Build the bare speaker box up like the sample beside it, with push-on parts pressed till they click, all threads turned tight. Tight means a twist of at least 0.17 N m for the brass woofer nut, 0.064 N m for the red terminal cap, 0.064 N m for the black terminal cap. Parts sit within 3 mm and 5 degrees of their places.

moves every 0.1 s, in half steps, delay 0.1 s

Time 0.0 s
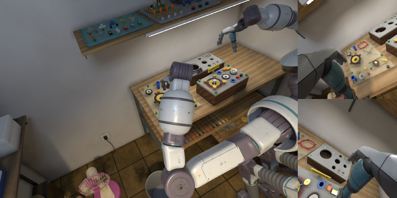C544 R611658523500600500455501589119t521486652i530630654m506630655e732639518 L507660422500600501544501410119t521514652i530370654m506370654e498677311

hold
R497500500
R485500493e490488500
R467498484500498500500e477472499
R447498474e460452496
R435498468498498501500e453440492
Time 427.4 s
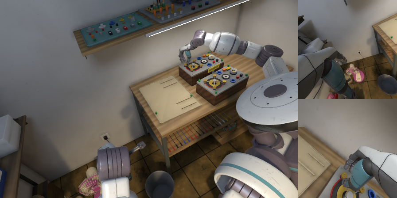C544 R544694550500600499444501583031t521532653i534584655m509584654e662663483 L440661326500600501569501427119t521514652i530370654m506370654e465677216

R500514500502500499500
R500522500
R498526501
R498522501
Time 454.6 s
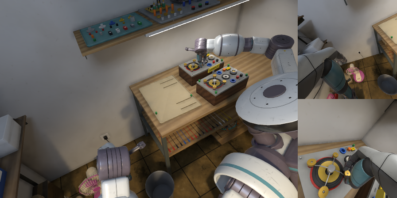C544 R573700539499600500558501581012t517543652i534574654m509576654e667647480 L440661326500600500569501427119t521514652i530370654m506370654e465677216

R502498499499564498500t510522493
R500498497500532497500t511523492i497489496m499486494
hold
R503498498499502498500
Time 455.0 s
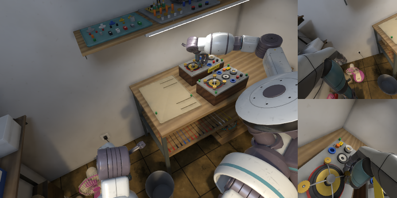C544 R573700540499600500587500550011t516543652i534573655m509576654e655645482 L440661326500600500569501427119t521514652i530370654m506370654e465677216

hold
Rt512524492
Rt506512497i498494498m499493497
Rt500499500i500500501m500499500
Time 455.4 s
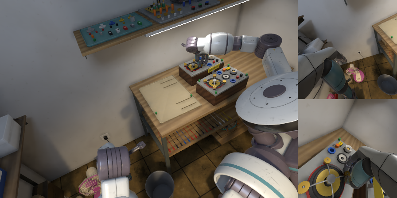C544 R573700540500600500587500549011t516542652i535572654m509576654e655645482 L440661326500600501569501427119t521514652i530370654m506370654e465677216

Ri500501500m500501500
hold
R500500497t501500500i500500499m500501500
Rt501500500i500500499m500501500
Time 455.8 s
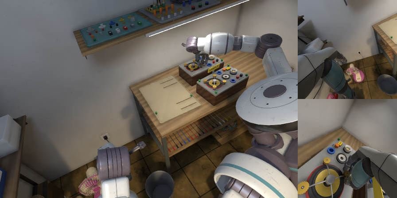C544 R573700540500600500587500549016t516540652i535575655m509577654e655645482 L440661326500600501569501427119t521514652i530370654m506370654e465677216

Rt501495500i499504499m500505500
Rt503491500i500509499m500507500
Rt504492501i499510500
Ri499506500m500503500
Rt503499500i499501500
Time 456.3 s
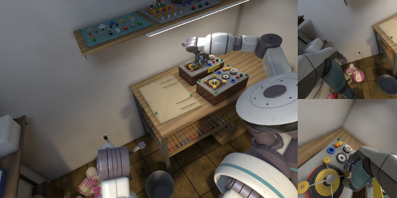C544 R573700539500600500587500549031t519532653i535584654m509584654e655645482 L440661326500600501569501427119t521514652i530370654m506370654e465677216

Ri499499500
R500500500500482500500t501501500
R500500500500452500500
R502500499501430502500e567506484
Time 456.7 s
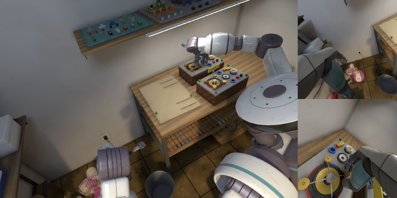C544 R573700539500600500582500557032t521532653i533584654m509584654e656645482 L440661326500600501569501427119t521514652i530370654m506370654e465677216

R503500498501422502500
R503500498501420502500
R502498499500420503500e583516472
R503500500500438503500
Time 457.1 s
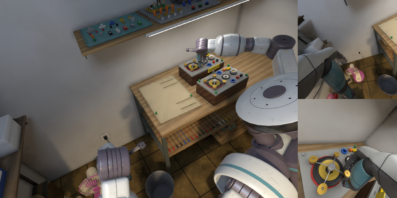C544 R574700539501600500539500592031t521532653i533584654m509584654e671647479 L440661326500600501569501427119t521514652i530370654m506370654e464677216

R503498500501468502500
hold
hold
Rt500503500i500498500m500497500
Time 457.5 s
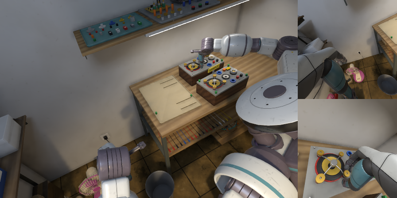C544 R574700539500600500518500598031t521532653i533584654m509584654e679649476 L440661326500600501569501427119t521514652i530370654m506370654e464677216

R500500500t500505500i500497500m500495500
hold
Rt500504500i500497500m500495500
Rt500504500i500497500m500495500
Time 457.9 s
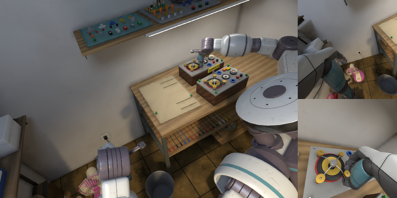C544 R574700539500600500519500598023t521537653i533581654m509580654e679649476 L440661326500600501569501427119t521514652i530370654m506370654e464677216

Rt500504500i500497500m500495500
Rt500504500i500497500m499500500
Rt500499500i500497501m500501500
Rt500501500i500501501m500499500
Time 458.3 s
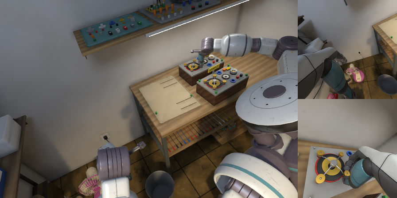C544 R574700539500600500519500598017t521540653i533578654m509577655e679649476 L440661326500600501569501427119t521514652i530370654m506370654e464677216

Rt501509497i500497499m500494498
Rt502518495i499493497m500490496
Rt501512497i499495498m500493497
R498500501500522500500t501513496i499495498m500493497
R498500501500560500500t502515495i499494498m499492497
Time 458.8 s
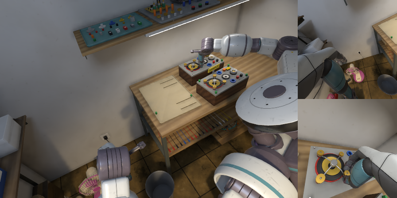C544 R574700539500600500520500598015t521542653i534577654m509576654e679649476 L440661326500600501569501427119t521514652i530370654m506370654e464677216

R497500502500588500500t502518494i499493498m499491496e412476528
R495500503499598498500t504520493i499492498m499490496
R498500504499600498500t506522492i498491497e400482525
R500500503499600498500t507523492m499488495e401464517
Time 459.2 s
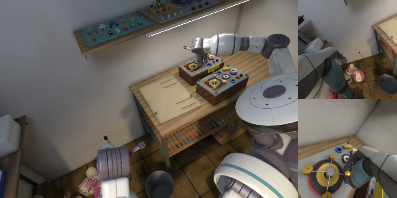C544 R573700539499600499573501568011t518543652i534575654m509575654e664646480 L440661326500600500569501427119t521514652i530370654m506370654e464677216

R500500500500578497500e419450507
R502498499499540496500t512522493m499486494
hold
Rt512521493i498489497m500492497
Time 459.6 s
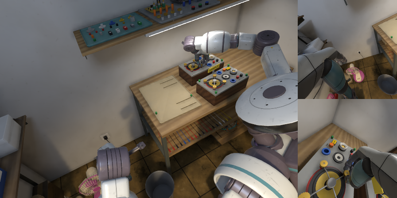C544 R573700539500600500595500530009t515545652i534577654m508572653e650639482 L440661325500600501569501427119t521514652i530370654m506370654e464677216

hold
Rt507511497i499495498m500496498
Rt500501500i500501500m500500499
Rt500499500m500501500
Ri500501500
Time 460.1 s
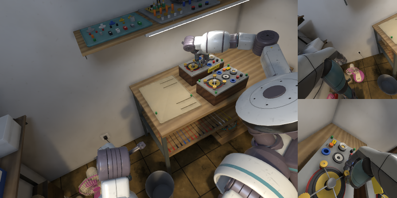C544 R573700539500600500595500530011t515543652i534577654m508573653e649639482 L440661326500600501569501427119t521514652i530370654m506370654e464677216

Rt501500500i500501500m500501500
Rt501500500i500502500m500501500
Rt502496500i500505500m500506500
Rt505491500i500507500m500511500
Rt507489500m500512500
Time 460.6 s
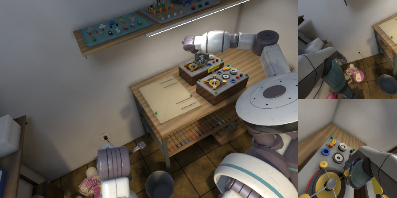C544 R573700539500600500596500530016t514541652i534580654m508575653e649639482 L440661326500600501569501427119t521514652i530370654m506370654e464677216

Rt506493501i500503501m501506501
Rt503498501i500500501
Ri499498501
R500496500m500499500
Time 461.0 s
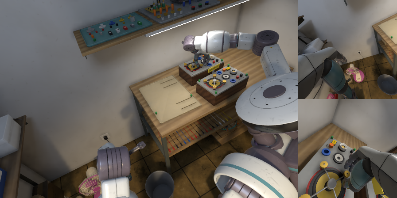C544 R573700540500600500595500530034t521531653i534585655m509585654e649639482 L440661326500600501569501427119t521514652i530370654m506370654e464677216

R500486500i500499500e502486496
R500474500e503478493
R499464498e499468491
R500470500500500500500e498476494
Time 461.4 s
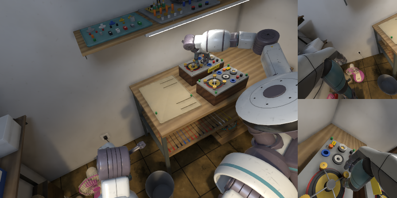C544 R573697540500600500595500530031t521532653i534583655m509584654e649636482 L440661326500600501569501427119t521514652i530370654m506370654e464677216

Re499484496
hold
R500502500
hold
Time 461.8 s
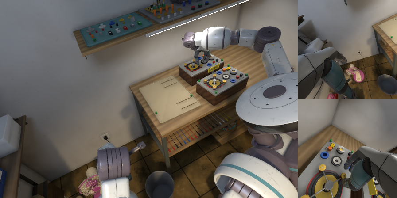C544 R573694540500600500595500530031t521532653i534584655m509584654e649633481 L440661326500600501569501427119t521514652i530370654m506370654e464677216

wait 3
R500500500
hold
hold
Rt500499500i500502500m500499500
Rt500489502i498514502m499491495
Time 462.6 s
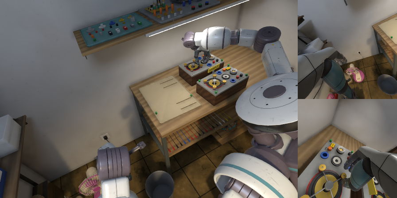C544 R573693540500600500595500530031t521532653i534584655m509584654e649633481 L440661326500600501569501427119t521514652i530370654m506370654e464677216

Rt499473502i496529502m498474473
Rt500461500i493538499m499472453
Rt501467498i490532496m501482449
Rt501478496m501496466
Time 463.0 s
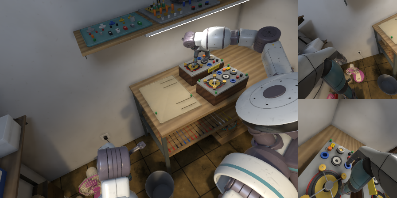C544 R573693540500600500595500530065t521501655i529617656m507556618e649633481 L440661326500600501569501427119t521514652i530370654m506370654e464677216

Ri494507497m501500485
Ri498502499m500500495
hold
hold
hold
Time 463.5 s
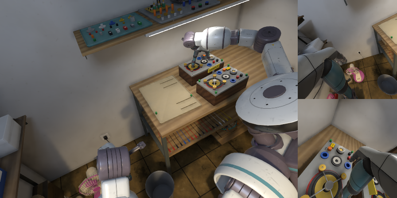C544 R573693540500600500595500530085t522487652i522630653m508555593e649633481 L440661326500600501569501427119t521514652i530370654m506370654e464677216

hold
R489482488500494500500t500507501i500491502
R473466475500486500500t500510501i500488502e494478495
R450466454500476500500t500513501i500486501e485470493
R434478439500468500500t500512500i500489500e484476494
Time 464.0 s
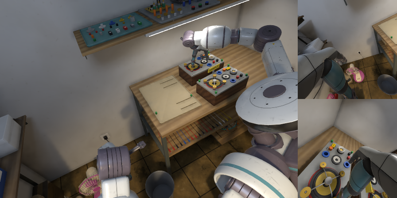C544 R570689536500600500593500536073t522494653i522620655m508555593e648631480 L440660326500600500569501427119t521514652i530370654m506370654e464677216

R425492433500462500500t500511500i500490500e478480496
R423500434500462500500t499511500i499490500
R426506435500462500500t500511500i500489500
R427510432498462501500t500511500i500489500e470490499
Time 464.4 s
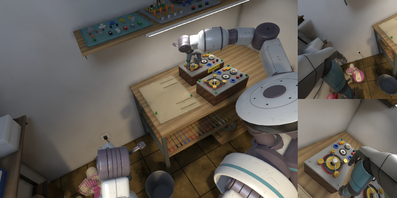C544 R554687522500600500580500560052t521508653i521606654m508555593e643626479 L440661326500600500569501427119t521514652i530370654m506370654e464677216

R425514433498462501500t500512500i500489500e467490499
R425514433498462501500t500510500i501489500e464490498
R425516433498462501500t500509500i501488500e463496500
R425516433498464501500t500509500i501489500e460496499
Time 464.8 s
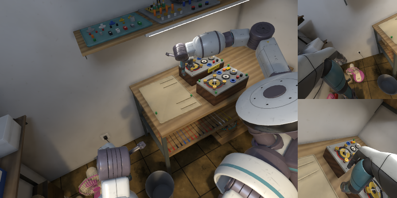C544 R538690508501600500560500580032t521521653i522593654m508555593e636624479 L440661326500600500569501427119t521514652i530370654m506370654e464677216

R426520435498464501500t500509500i501489500e458500500
R426520435500462503500t500509500i500496500e457498499
R425522433500462503500t500508500i500496500e456496497
R427524432500462500500t500503499i500495499m500500499e453498497
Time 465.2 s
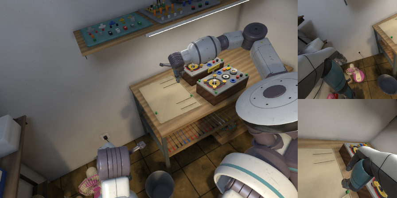C544 R522694493500600500536500593017t521532653i523582655m508555593e627624479 L440661326500600500569501427119t521514652i530370654m506370654e464677216

R425524433500462500500t500499500i500499500m500499500e450502496
R425526433498462501500t500501500i500499500e450506496
R426526435500462503500t500505499i500496499m500500499e453508497
R426528435500462503500t501515496i502486496m500500496e449508494
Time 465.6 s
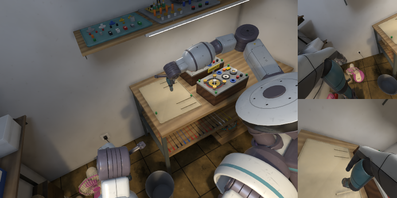C544 R506700479501600500508500600013t521534653i523580654m508554593e616624478 L440661326500600500569501427119t521514652i530370654m506370654e464677216

R425530433500462503500t500501501i500501501m500501500e447512494
R425532433498462501500t500502500i500499500m500500501e445512492
R425534433498462501500t499493502i498509502e444514491
R425536436500462503500i499504501m500500501e444520491
